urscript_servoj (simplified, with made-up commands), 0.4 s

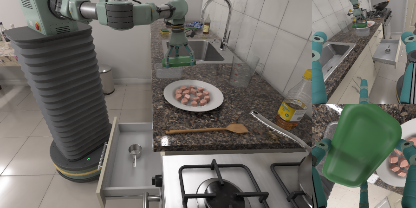R joints 62 92 -64 90 -124 101 -78, 354 -640 1018, 7 -7 -100, -70 -71 0, 124, tips 0 -72 147, 60 34 147, -59 34 147. L joints 50 26 -29 90 -90 98 -161, 478 32 1153, -26 -95 -16, -95 21 24, 142, tips 0 82 147, 71 -41 147, -71 -41 147. Torso joints 432. Camera -367 -1158 1377, 59 56 -58, 69 -73 0
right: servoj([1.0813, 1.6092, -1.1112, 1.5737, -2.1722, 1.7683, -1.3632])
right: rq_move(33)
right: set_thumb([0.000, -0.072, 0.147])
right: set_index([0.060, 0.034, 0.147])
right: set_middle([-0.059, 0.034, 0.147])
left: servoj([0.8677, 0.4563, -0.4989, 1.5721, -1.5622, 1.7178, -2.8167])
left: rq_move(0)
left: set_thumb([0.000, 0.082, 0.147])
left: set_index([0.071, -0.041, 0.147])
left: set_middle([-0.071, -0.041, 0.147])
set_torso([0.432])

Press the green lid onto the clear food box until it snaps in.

right: servoj([1.0769, 1.6221, -1.1149, 1.5865, -2.1589, 1.7562, -1.3568])
right: rq_move(60)
right: set_thumb([0.000, -0.060, 0.149])
right: set_index([0.047, 0.024, 0.149])
right: set_middle([-0.047, 0.024, 0.149])
left: servoj([0.8672, 0.4564, -0.4986, 1.5743, -1.5627, 1.7168, -2.8149])
